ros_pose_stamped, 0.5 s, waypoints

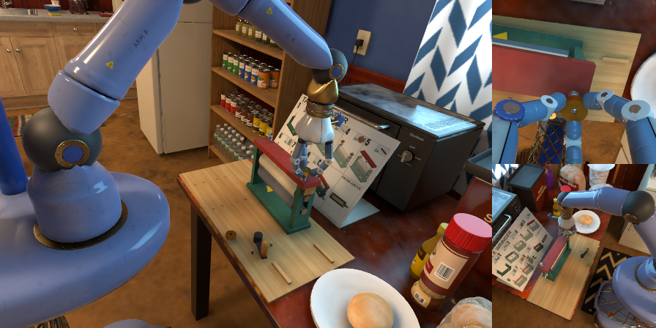R 563 -35 218, 0 0 -100, -34 -94 0, 22, tips 0 -18 146, 17 10 145, -17 9 146. Base. Camera 101 -522 606, 44 74 -51, 88 -46 9
pose: {position: {x: 0.5634, y: -0.0345, z: 0.2179}, orientation: {x: -0.985, y: 0.173, z: -0.001, w: 0.001}}
gripper: {position: 0.0221}
thumb: {thumb_x: 0.0000, thumb_y: -0.0182, thumb_z: 0.1457}
index: {index_x: 0.0165, index_y: 0.0097, index_z: 0.1454}
middle: {middle_x: -0.0174, middle_y: 0.0094, middle_z: 0.1461}
base: {forward: 0.0000, left: 0.0000, turn_left: 0.000}

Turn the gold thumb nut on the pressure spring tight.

pose: {position: {x: 0.5629, y: -0.0345, z: 0.2185}, orientation: {x: -0.738, y: 0.675, z: 0.000, w: 0.002}}
gripper: {position: 0.0070}
thumb: {thumb_x: 0.0000, thumb_y: 0.0010, thumb_z: 0.1351}
index: {index_x: -0.0081, index_y: -0.0011, index_z: 0.1304}
middle: {middle_x: 0.0079, middle_y: -0.0064, middle_z: 0.1299}
base: {forward: 0.0001, left: -0.0002, turn_left: 0.000}
